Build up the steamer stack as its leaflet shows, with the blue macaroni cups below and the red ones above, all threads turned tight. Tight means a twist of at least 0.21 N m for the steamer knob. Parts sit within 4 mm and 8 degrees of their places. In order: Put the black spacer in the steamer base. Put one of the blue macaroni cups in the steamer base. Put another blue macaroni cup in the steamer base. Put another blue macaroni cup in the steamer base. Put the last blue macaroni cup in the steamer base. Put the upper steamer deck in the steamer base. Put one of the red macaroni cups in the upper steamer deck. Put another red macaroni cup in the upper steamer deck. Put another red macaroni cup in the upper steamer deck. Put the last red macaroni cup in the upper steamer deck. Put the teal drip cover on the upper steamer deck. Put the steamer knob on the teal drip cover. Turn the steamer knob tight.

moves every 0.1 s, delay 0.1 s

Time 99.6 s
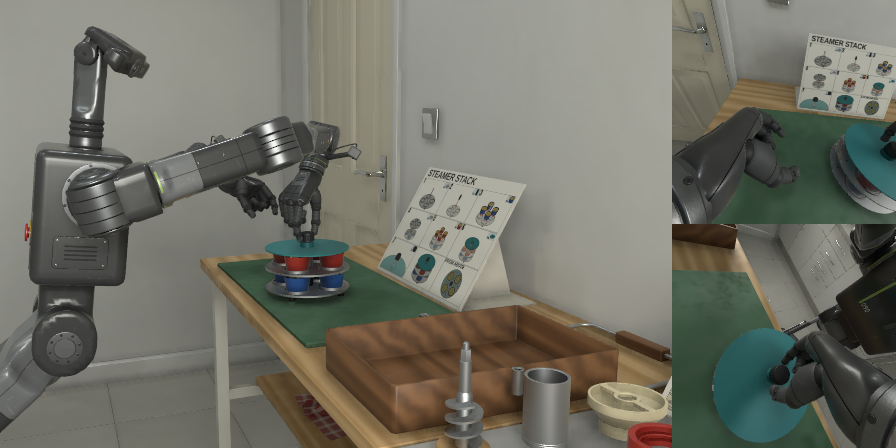C510 R483573646507599512451514414021t515522625i515573626m507543574r490541566l478539560e469521590 L453570700545572447424500436033t515486624i515420625m507457574r490460566l478461559e341560736

R500500498500481500500t500502500i500494500
R499499498500494500500t500504499i501495499
Rt500510498i501491498m500500498r500500498l501500498
Rt500515496i502487496m500500497r500500497
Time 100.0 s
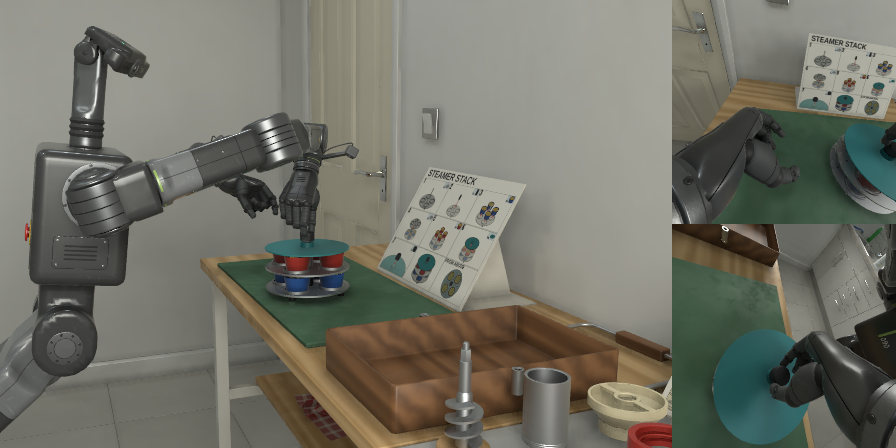C510 R483574646503599514474514405017t516523625i515567625m507543574r490541566l479539560e469520590 L453570700545572447424500436033t515486624i515420625m507457574r490460566l478461559e342560736

R499498499500503500500t500515496m500500497r500500497l501500497e497496502
R500498499500516500500t499516496i501487496m500500497r500500497e497497505
R499498499500531500500m500500497r500500497l500500498
R498499499500545500500t501515497m500500497r500500497l500500498
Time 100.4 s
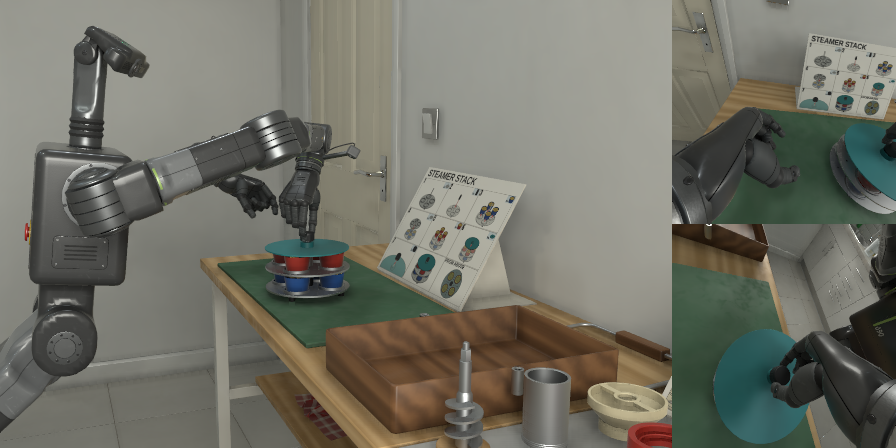C510 R483574646506599513458514410015t515525624i515566625m507543570r490541562l479539556e468519591 L453570700545572447424500436033t515486624i515420625m507457574r490460566l478461559e341560736

R498499500501554500500m500500497r500500497l500500498
R498499500501558500500
R498498500500559500500t502514497m500500497r500501497l500501498
R499498501500559500500e512499466
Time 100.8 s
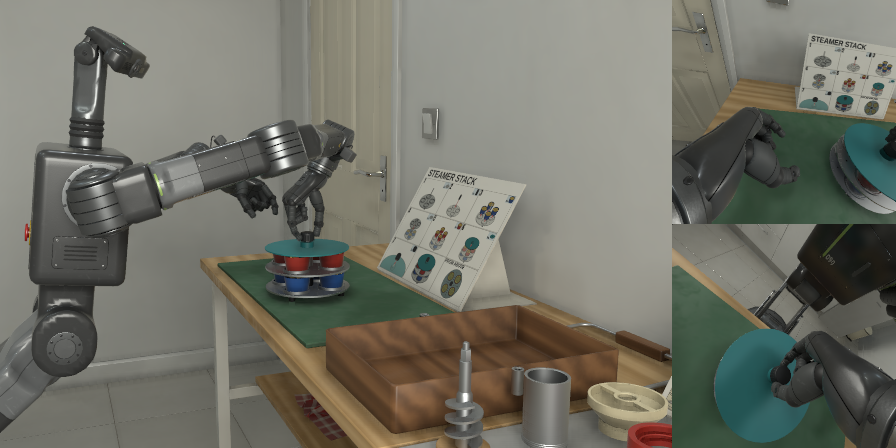C510 R483574646513599505406514468015t514525624i515567625m507543566r490541559l479540554e472523585 L453570700545572447424500436033t515486624i515420625m507457574r490460566l478461559e342560736

R499499501501559500500e510491460
R500499501501559500500t502513497m500501498r499501499l500501498
R501499501501559500500e503484459 Le500499500
R501498501500559499500
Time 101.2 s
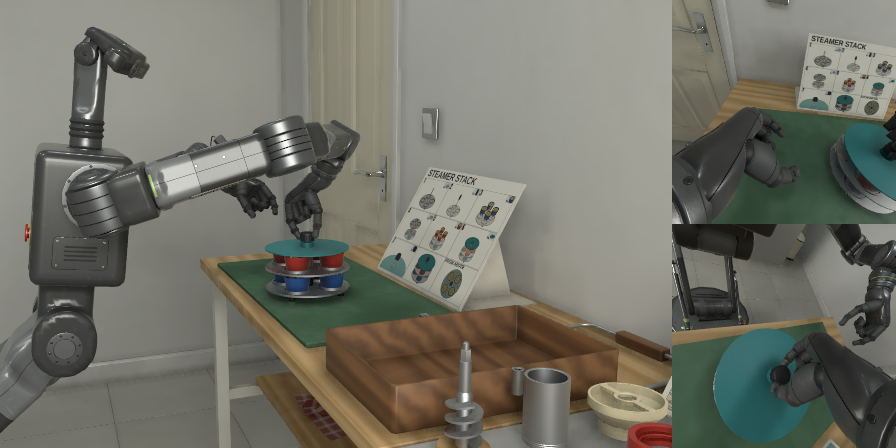C510 R482574646512599492416514552015t516525624i515567625m507544564r490542556l478541551e476520569 L453570700545572447424500436033t515486624i515420625m507457574r490460566l478461559e341560736

R501499500500559499500e491469469
R502499500501557500500e485462479
R502499499501554500500
R502499499501553499500e468448507
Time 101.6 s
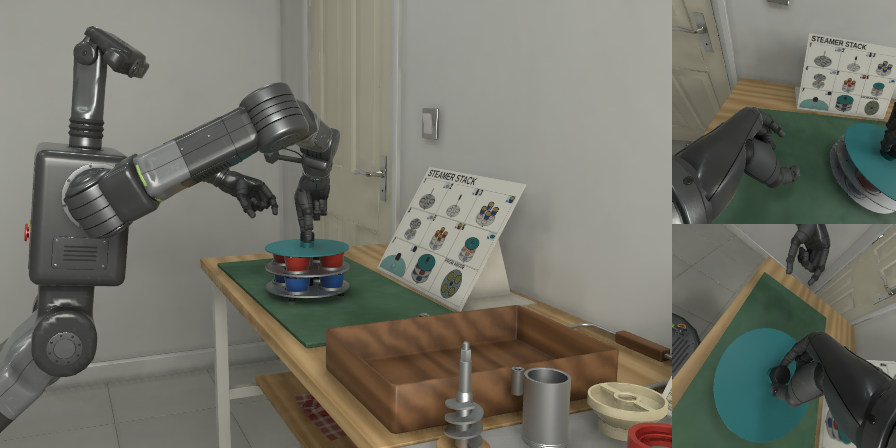C510 R482574647502599485486515598015t516525624i515567625m507544563r490542556l478541551e473507557 L453570700545572447424500435033t515486624i515420625m507457574r490460566l478461559e341560736

R502499499500552499500t501512497i502487497m500501500r500501499
R501498498500550500500t501510498i502490498e447446537
R502499497500549500500t500510498
R502499497500549499500e448471546
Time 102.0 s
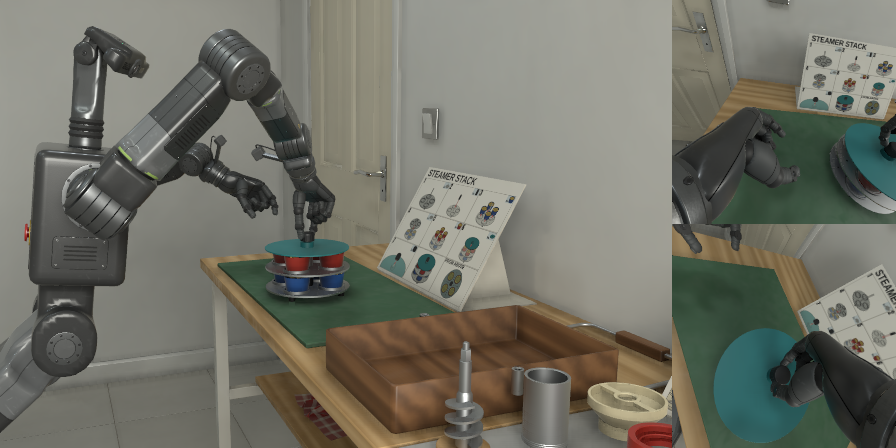C510 R483574647492599488557515581016t516525624i515567625m507545563r490543556l478541551e456485565 L453570700545572447424500436033t515486624i515420625m507457574r490460566l478461559e341560736

R501499497500550499500t500506499i500494499e465487537
R501499497500551500500m500499501r500500501l500500501e483499527
R501499496500554500500t501506499r500500502e500509521
R501500497500557500500m500500502e514518517
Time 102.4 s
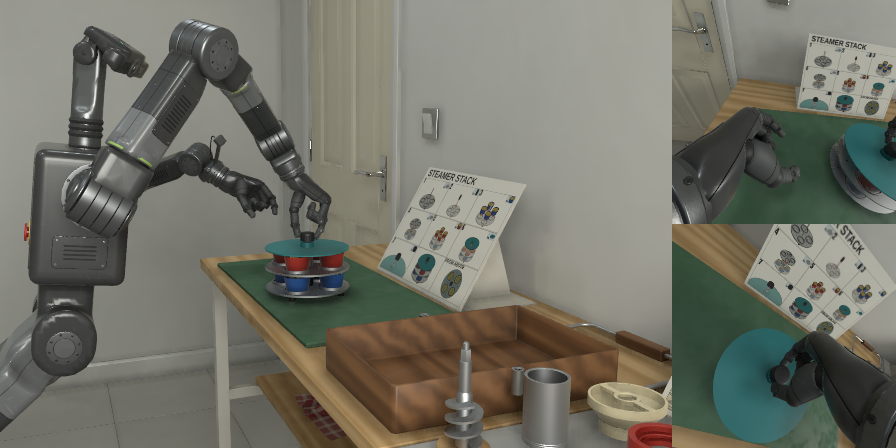C510 R483574647486599497597514519016t515525625i515567626m507545563r490543556l478541551e440478581 L452570700545572447424500436033t515486624i515420625m507457574r490460566l478461559e342560736

R500499497500559500500t501508498i501492498l501500501e525526516
R499499497500559500500t501510498i501491498m499500500l501500500e532534514
R499500497500559500500t501512497i501490497m500500499r500500499e534540513
R499500497500559500500t501513497i501489497m500500498e535546511
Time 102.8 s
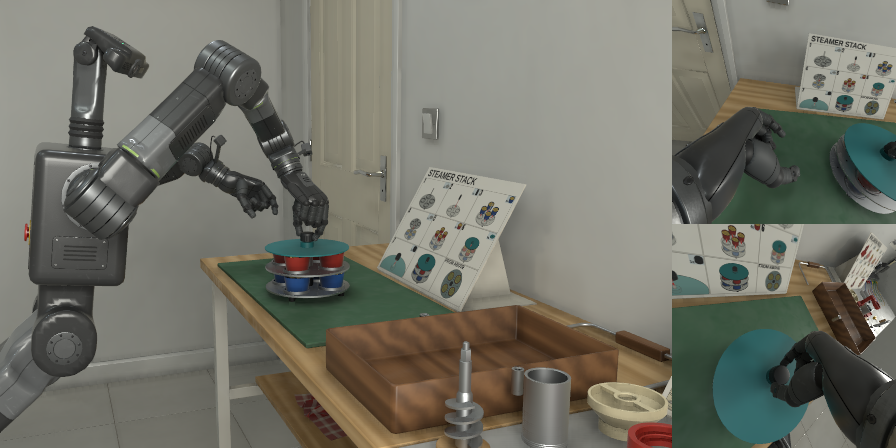C510 R483574646489599509577514437016t515524625i515566625m506545564r490543558l478541552e449488587 L453570700545572447424500436033t515486624i515420625m507457574r490460566l478461559e342560736

R498499498500551501500t502514496i502488496e529543509
R499499498500541501500t502513497i501489497e521537508
R499499498500527500500t501505499i501495499e512524504
R499499498500514500500t500499500i500500501m500500501
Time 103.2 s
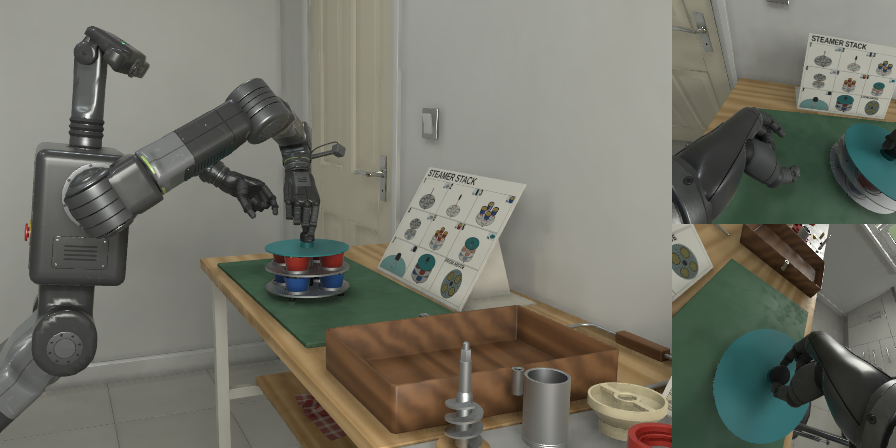C510 R483574646497599513518514403016t515525624i515567625m507545563r490543557l478541552e462505591 L453570700545572447424500436033t515486624i515420625m507457574r490460566l478461559e342560736

R499499498500506500500t500499500i500501500e504508501
Rt501498500i500502500
Rt501498500i500502499
Rt501496500i500505500r500500501
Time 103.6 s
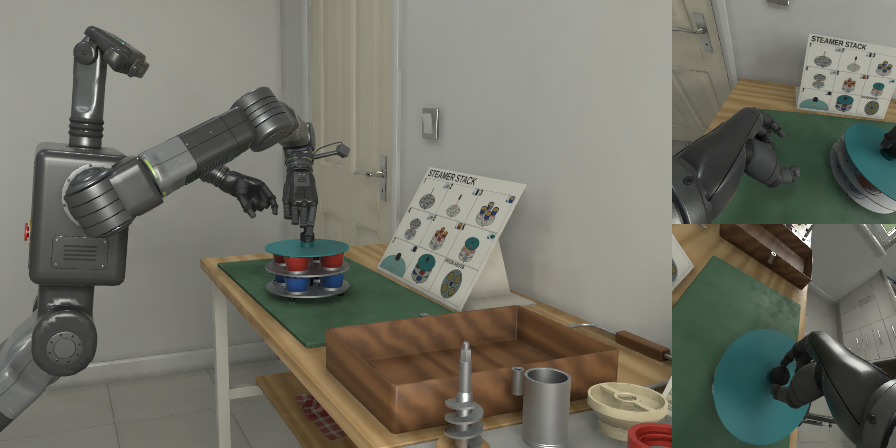C510 R483574646499599513510513401020t514522624i515568625m507545564r490543557l478541552e464509591 L453570700545572447424500436033t515486624i515420625m507457574r490460566l478461559e341560736

Rm500499505r500498504l500499504
Rt500499500m500499507r500499504l500499503
R499499499501495500500m500499507r500500504
R500499499501481500500i500501500m500500505r500500503l501498503e506503492
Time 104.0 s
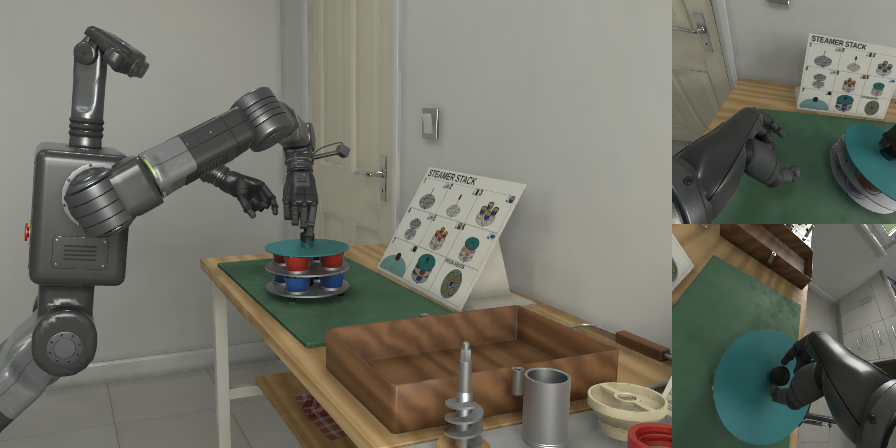C510 R483574646498599513511513402024t515519624i515573625m507544569r490541561l478540555e464509591 L453570700545572447424500436033t515486624i515420625m507457574r490460566l478461559e341560736

R501499499500465500500m500500503e504496488
R501499499500452500500m500500502r500500502l501499503
R500498500500444500500r500500502l500500502
R500499501500442500500
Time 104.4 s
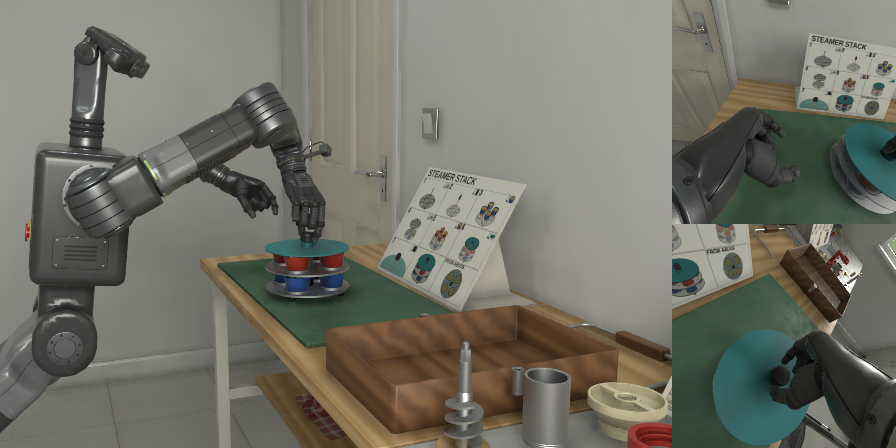C510 R483574646491599511563514424024t515520624i515574625m507543574r490541564l479538558e466507585 L453570700545572447424500436033t515486624i515420625m507457574r490460566l478461559e342560736

R500499501500441500500r500499501
R499498500500441500500r500499501l500501501
R499499500500441500500e512506461
R498499500500441500500
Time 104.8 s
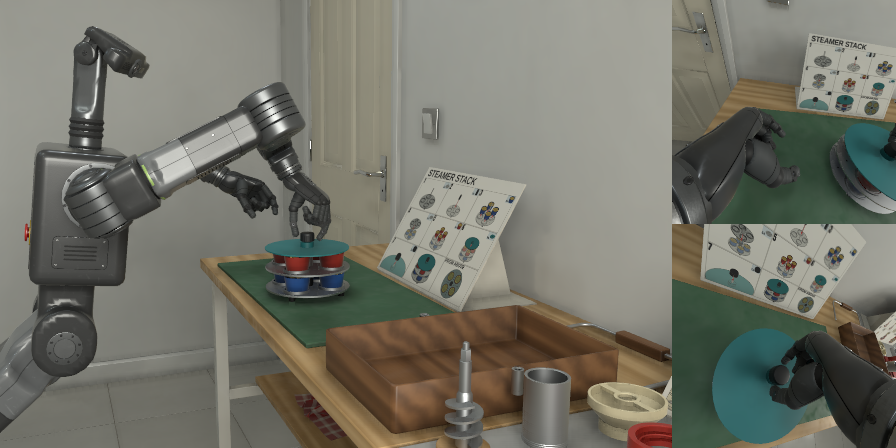C510 R483574647486599499599514502024t515520624i515574625m507543574r490540566l479539559e471507570 L453570700545572447424500436033t515486624i515420625m507457574r490460566l478461559e341560736

R498499500501442501500e511516465
R498500500501445501500
R498499499501448500500
R498499499500449500500
